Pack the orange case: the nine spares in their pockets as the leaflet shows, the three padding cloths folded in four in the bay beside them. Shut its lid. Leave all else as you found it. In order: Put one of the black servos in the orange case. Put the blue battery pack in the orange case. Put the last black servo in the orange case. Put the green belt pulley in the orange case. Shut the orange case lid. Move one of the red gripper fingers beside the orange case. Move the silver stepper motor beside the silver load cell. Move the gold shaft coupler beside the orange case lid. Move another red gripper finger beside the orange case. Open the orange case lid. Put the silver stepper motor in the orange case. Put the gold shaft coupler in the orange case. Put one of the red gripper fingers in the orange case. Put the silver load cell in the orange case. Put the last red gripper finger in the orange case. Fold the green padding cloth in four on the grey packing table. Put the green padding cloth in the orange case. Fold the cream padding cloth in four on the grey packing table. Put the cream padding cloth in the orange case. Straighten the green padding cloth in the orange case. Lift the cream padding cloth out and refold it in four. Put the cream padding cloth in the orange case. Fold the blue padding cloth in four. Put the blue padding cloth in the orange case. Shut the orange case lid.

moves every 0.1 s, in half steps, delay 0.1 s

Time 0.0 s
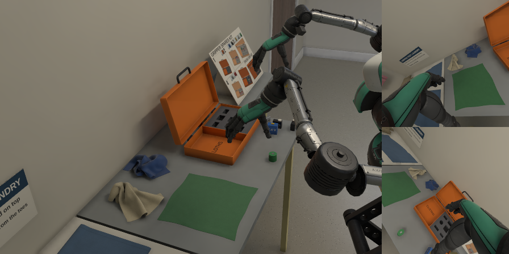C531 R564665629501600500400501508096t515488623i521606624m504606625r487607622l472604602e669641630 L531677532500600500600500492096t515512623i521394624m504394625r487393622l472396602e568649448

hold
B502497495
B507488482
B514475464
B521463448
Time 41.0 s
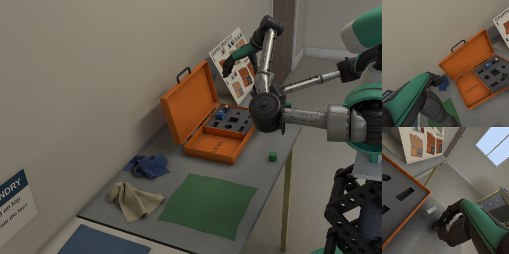C531 R582750674503600502539497592017t515528624i524560626m506560626r490540566l479539560e653688666 L535662612500600501591500459096t515512623i521394624m504394625r487393622l472396602e544656528

Rt501511497i499496498m500496498r500500497l500500498
Rt501515496i499495498m499494497l501500497
Ri499494498
Rt501514496i499493498m499493497r500500497l501501497
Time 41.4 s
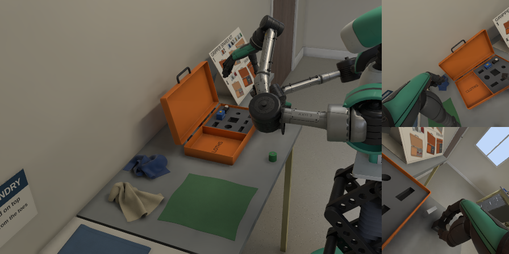C531 R582751673503600502539497592016t515530624i524560625m506560625r490540563l479539557e652688666 L535662612500600501591500459096t515512623i521394624m504394625r487393622l472396602e544656528

hold
Rr500500497l500500498
Rr500501497l500500498
hold
Rr500501497l500501498
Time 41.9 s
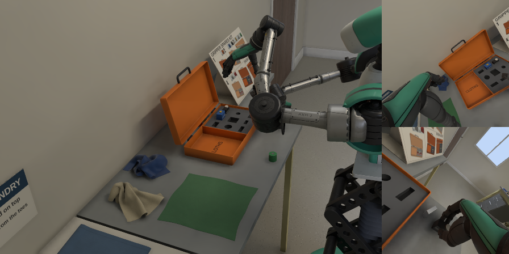C531 R582751673503600502539497592015t515530624i524560625m506560625r490540560l479539554e652688666 L535662612500600501591500459096t515512623i521394624m504394625r487393622l472396602e544656528

hold
R500492500
R500482500r500501498l500501499
R500468500
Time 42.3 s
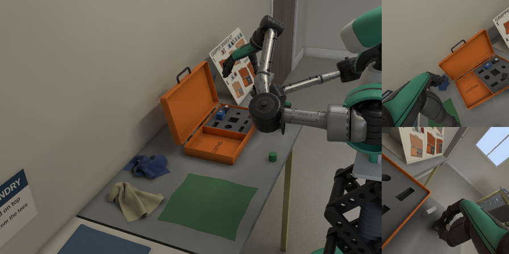C531 R582750673503600502539497592015t515530624i524560625m506560625r490541557l478540552e653688666 L535662612500600501591500459096t515512623i521394624m504394625r487393622l472396602e544656528

R500458500e499480510
R496450499500496500500
R490450499498492499500
R480458499498484499500
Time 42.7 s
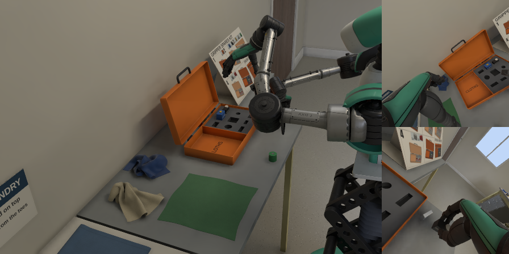C531 R581741673502600502538497593015t515530624i524560625m506560625r490542556l478541552e653685667 L535662612500600501591500459096t515512623i521394624m504394625r487393622l472396602e544656528

R467470499500478500500
R456486500500470500500
R448494500500464500500
R445498501500462500500
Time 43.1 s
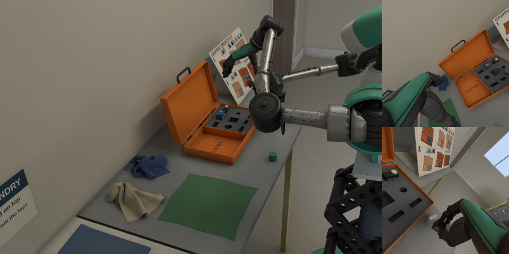C531 R574736674503600501522498598015t515530624i524560625m506560625r490542556l478541552e650683668 L535662612500600501591500459096t515512623i521394624m504394625r487393622l472396602e544656528

R444498498499462502500
R444500498499462502500
R443500499500460503500
R443500499500460503500
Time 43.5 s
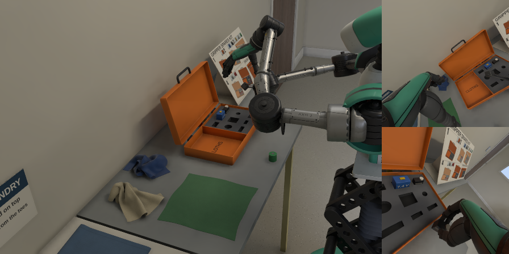C531 R563736674502600501495499600015t515530624i524560625m506560625r490542556l478541552e646683668 L535662612500600501591501459096t515512623i521394624m504394625r487393622l472396602e544656528

R445500501499462502500t500514496m500494498r500501500l500501499
R443498499499462502500
R444498498499462502500e482492500
R444500498500460503500
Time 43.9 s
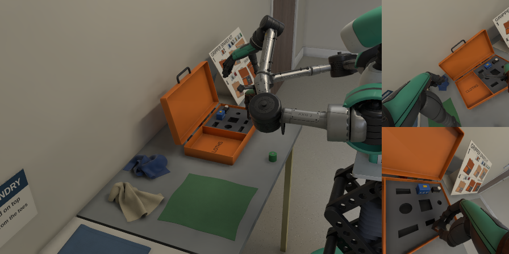C531 R551737674502600501468500595015t515530624i524560625m506560625r490543556l478542551e643683667 L535662612500600501591501459096t515512623i521394624m504394625r487393622l472396602e544656528

R443500499500460503500
R443498499499462502500
R445498501499462502500
R445498501499462502500
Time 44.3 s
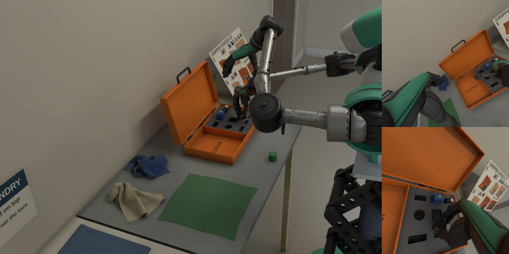C531 R540737674501600500444501583015t514530624i524560625m506560625r490543556l478542551e638682666 L535662612500600501591501459096t515512623i521394624m504394625r487393622l472396602e544656528

R443500499499462502500
R443500499497462503500
R443500499500462503500
R446500499499460502500
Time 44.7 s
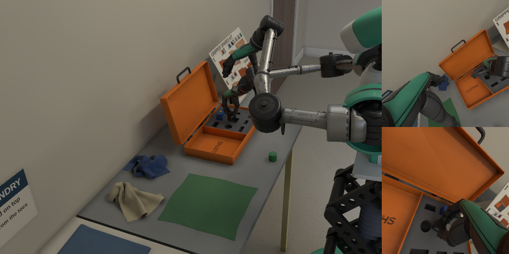C531 R528737674501600499424501565015t514530624i524560625m506560625r490543556l478542551e633682664 L535662612500600501591501459096t515512623i521394624m504394625r487393622l472396602e544656528

R444500498499462502500
R448502500497466503500
R450508500500472503500
R459512499500480503500
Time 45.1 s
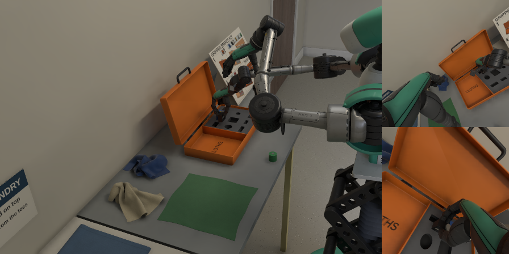C531 R517738674501600498410501543015t514530624i524560625m506560625r490543556l478542551e625681661 L535662612500600501591501459096t515512623i521394624m504394625r487393622l472396602e544656528

R467516499499486502500
R480512499
R490510499
R496506499
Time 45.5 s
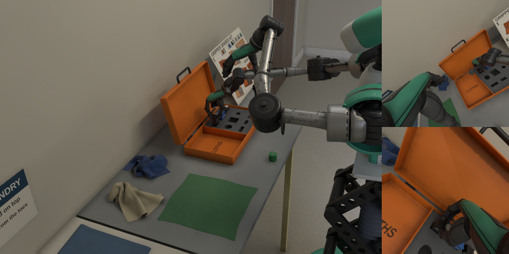C531 R511741674500600498407501536015t514530624i524560625m506560625r490543556l478542551e617681656 L535662612500600501591500459096t515512623i521394624m504394625r487393622l472396602e544656528

hold
hold
hold
R502500501502502501500t502513496i499492497
R500502503502506501500
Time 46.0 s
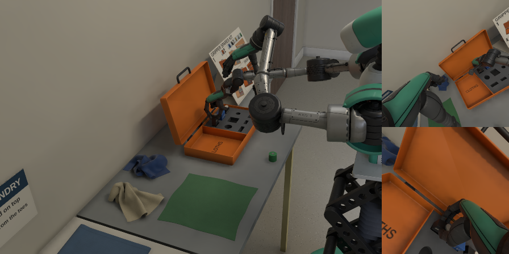C531 R511741674500600498407501536015t514530624i524560625m506560625r490543556l478542551e617681655 L535662612500600501591500459096t515512623i521394624m504394625r487393622l472396602e544656528

R500504503503510500500
R499508502501510498500
R500510500500508500500
R502512501
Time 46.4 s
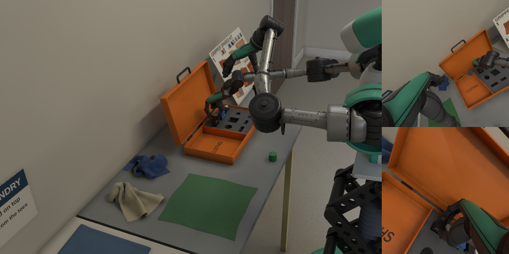C531 R511743674500600499409500541015t515529624i524559625m506560625r490543556l478542551e617682655 L535662612500600501591500459096t515512623i521394624m504394625r487393622l472396602e544656528

R502510501502502501500e499498502
R500510500
R500510500
R500512500
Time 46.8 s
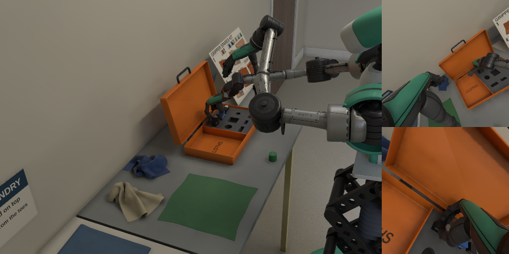C531 R511745675499600500410500543015t515529624i524559625m506560625r490543556l478542551e616682655 L535662612500600501591500459096t515512623i521394624m504394625r487393622l472396602e544656528

R500512500
R500510500
R500508500
R500506500
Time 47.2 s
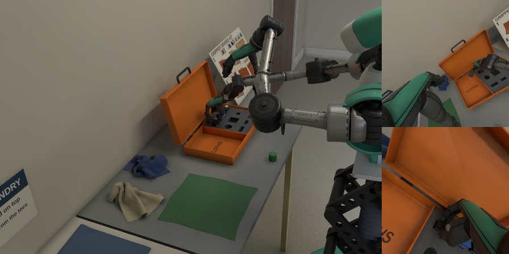C531 R511747675499600500410500543015t515529624i524559625m506559625r490543556l478542551e616683654 L535662612500600501591500459096t515512623i521394624m504394625r487393622l472396602e544656528

hold
R500500500
hold
hold
